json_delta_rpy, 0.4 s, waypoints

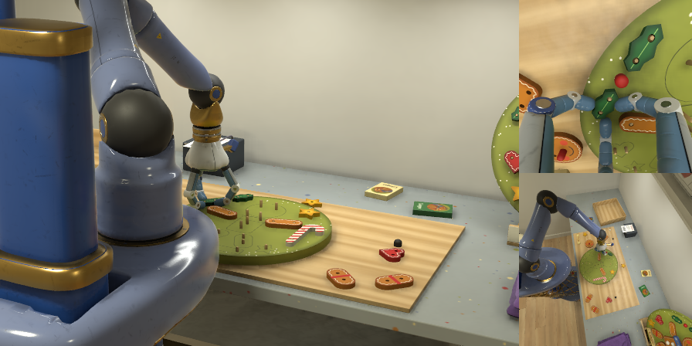R 500 119 29, 0 0 -100, -64 -77 0, 29, tips 0 -25 133, 19 12 133, -17 10 132. Base. Camera -1008 -715 650, 86 41 -30, 43 -90 2

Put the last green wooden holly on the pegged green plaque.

{"arm": {"position": {"x": 0.1, "y": 0.0, "z": -0.2}, "grip": 0.25, "thumb": {"thumb_x": 0.0, "thumb_y": -3.0, "thumb_z": 0.0}, "index": {"index_x": 2.7, "index_y": 1.7, "index_z": 0.1}, "middle": {"middle_x": -2.4, "middle_y": 1.6, "middle_z": 0.0}}, "base": {"forward": 0.1, "left": 0.1, "turn_left": 0.0}}
